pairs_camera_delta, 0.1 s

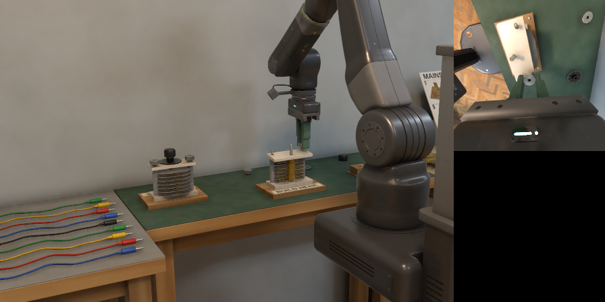R 213 -22 1560, 3 97 24, -28 -23 93, 23. Base. Camera 494, -3 -97 -25

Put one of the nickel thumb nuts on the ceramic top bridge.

position x=+0 y=+0 z=+1 rotation rx=-0.9 ry=-27.1 rz=-6.9 grip=-23
